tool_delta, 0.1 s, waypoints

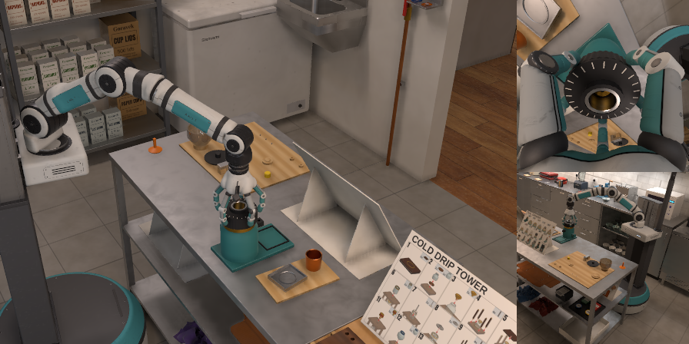R -47 1196 1637, 0 100 0, -55 0 83, 112, tips 0 -63 147, 61 -19 147, 38 52 147, -38 51 147, -60 -20 147. Base. Camera 2146, 1 54 84, 100 -1 0

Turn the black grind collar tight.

R500500499500500501497t500499500i496501500m497495500r503496500l504501500 B501501500
